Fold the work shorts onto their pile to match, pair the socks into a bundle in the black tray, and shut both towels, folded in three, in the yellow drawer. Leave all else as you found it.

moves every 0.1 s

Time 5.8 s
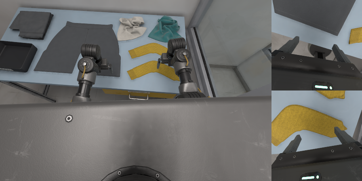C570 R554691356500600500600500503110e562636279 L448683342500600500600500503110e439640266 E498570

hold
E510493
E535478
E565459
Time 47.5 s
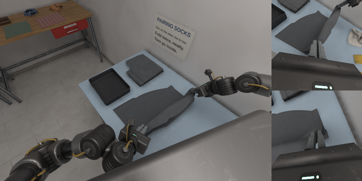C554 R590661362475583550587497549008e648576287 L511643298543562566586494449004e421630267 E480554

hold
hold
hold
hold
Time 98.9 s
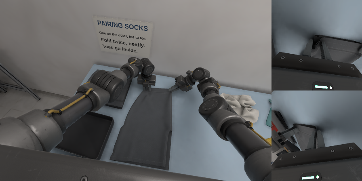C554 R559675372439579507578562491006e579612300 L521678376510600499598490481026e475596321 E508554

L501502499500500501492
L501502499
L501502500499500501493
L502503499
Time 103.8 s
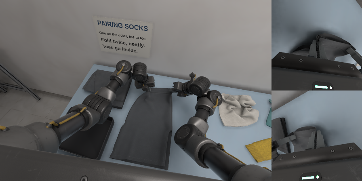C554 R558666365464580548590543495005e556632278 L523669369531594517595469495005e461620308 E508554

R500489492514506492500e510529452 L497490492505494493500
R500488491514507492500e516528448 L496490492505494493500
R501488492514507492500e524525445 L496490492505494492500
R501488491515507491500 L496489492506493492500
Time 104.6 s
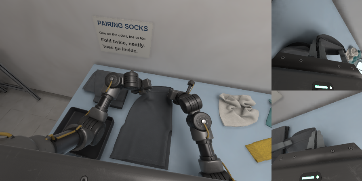C554 R555656359492560579597524492005e576647243 L521660362547580537586449503005e453635291 E508554

R503487487509501494500 L496486489508501496500
R502483487505496497500e519499489 L495483487510506499500
R502482486502492499500e524497492 L495482487512509501500
R503481485501490500500e527495496 L496482486513510502500
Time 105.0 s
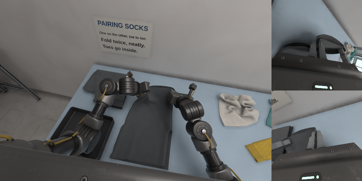C554 R555650354492553584598520497005e585647238 L520655358551574543584446493005e448639286 E508554

R502482485500490500500e529493502 L496482486512511503500
R501483486499490500500 L496483486512511503500e485502498
R501484487499490500500 L496483488512511502500
R501485487499490501500 L497485488512510502500
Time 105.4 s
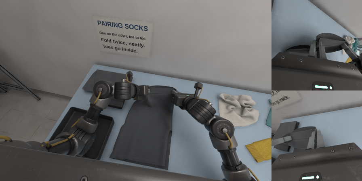C554 R554643348479553582597521511005e596643240 L519647352556568548583451472005e442640284 E508554

R501486487499490501500 L497485487511510502500
R501487487499490501500 L497486487510510503500
R501488488499491500500 L497486488510510502500
R501488489499492500500 L498488490510509502500
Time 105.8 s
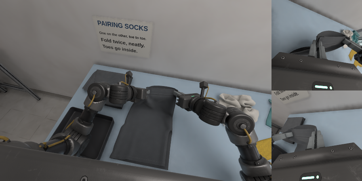C554 R553637342466553578594523526005e610636246 L518641346562561549578460452005e437641283 E508554

R501488490499492500500 L498489490510508502500
R501489490499492500500 L498489490509508502500
R501490490499492501500 L498490490509508502500
R501490491500492501500 L498490491509508502500
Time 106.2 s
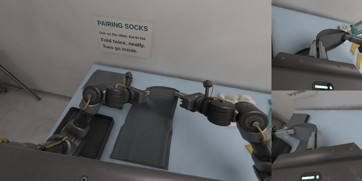C554 R552632337457553573590524536005e619630249 L517636342566556550573469439005e433641282 E508554

R501490491500492500500 L498490490509508502500
R502492493500495500500 L498493492507507502500
hold
L499499500
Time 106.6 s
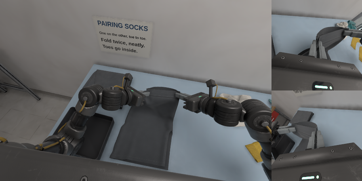C554 R552629334451553569587524543005e623626250 L517634339569553549567476430005e431641281 E508554

R503500502500500499500
hold
hold
hold
hold
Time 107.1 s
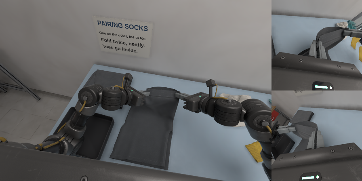C554 R551629334451553569587524544005e623626250 L517633339569553549567476430005e431641282 E508554

R503496498501500498500 L500496498502501501500
R503493495502499497500 L501491495503502501500e493494512
R502491492503498496500 L500490492504503502500e488492516
R501492493503497496500 L499492492504503502500e487492515
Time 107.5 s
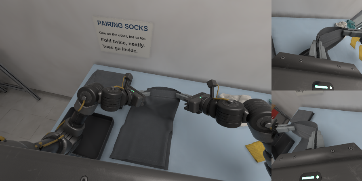C554 R551627332451553570587520546005e625625250 L517631337570552549566479428005e428640285 E508554

R501495496 Le491495508
R502498499 L499498499
hold
hold
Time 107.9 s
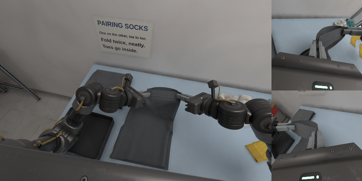C554 R551626330451552569586518548005e626624250 L517630335570552549565481426005e426638287 E508554

hold
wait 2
Re497501497 Le501500497
Le502499491
Re494499491 Le502499485
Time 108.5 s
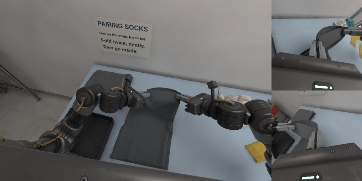C554 R551627330450552569586518548005e625625249 L517631335570552549565481426005e426640285 E508554

Re494497488 L500501500e503498480
R502501501e492497484 Le503496475
Re490496482 Le504494472
Re488494480 Le504492470
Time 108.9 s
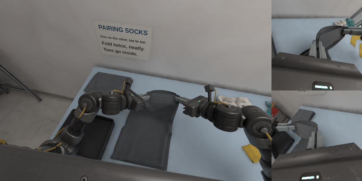C554 R551633330451553569586518548005e622630244 L517637335570552548565481426005e427644276 E508554

Re487493479 Le505489470
Re485492479 Le504487471
Re486490480 Le504485473
Re486489481 Le503484475
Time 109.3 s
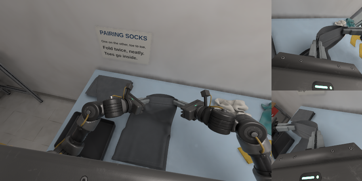C554 R551642330451553569586518548005e616636236 L517646335570552548565481426005e429648265 E508554

Re487488482 L499500501e503483478
Re487487484 Le502482481
Re488486485 Le502481484
Re490486487 Le501482486
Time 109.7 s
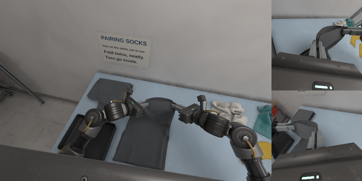C554 R551650331451553569586518548005e611638230 L517654335570552548565481426005e430648258 E508554

Re492488490 Le501485489
Re493490492 Le501487492
R502500500e495492494 Le501490494
Re497493496 L499499501
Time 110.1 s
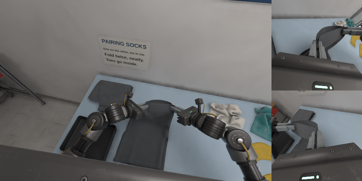C554 R551656330451552569586518548005e607640226 L517660335570552549565481426005e430649254 E508554

hold
hold
hold
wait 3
R502499501
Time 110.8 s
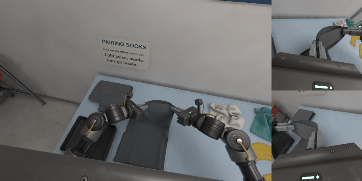C554 R551657330451552569586518548005e607640226 L517661335570552549565481426005e430649253 E508554

R502499502 L500500502 B499500500
R502499503 L500500503 B498500500
R502499504 L500500504 B497500500
R502499504 L500500505 B496500500
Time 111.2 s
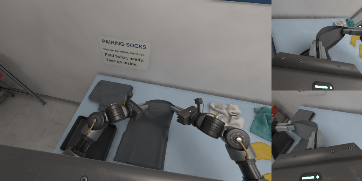C554 R551657331451553569586518547005e607640227 L517661336570552549565481426005e430648254 E508554

R502499505 L500500506 B494500500
R502499507 L500499507 B493500500
R503499508 L500499508 B493500500
R503499509 L501500509 B492500500
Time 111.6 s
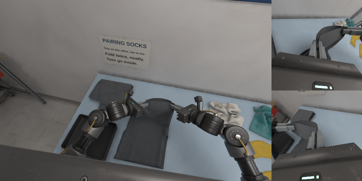C554 R552657334451552569586518547005e607640229 L517660339570552549565481426005e431648257 E508554

R503499510 L501500511 B491500500
R503499511 L501500512 B490500500
R503500511 L500499512 B489500500
R503499512 L500500513 B488500500
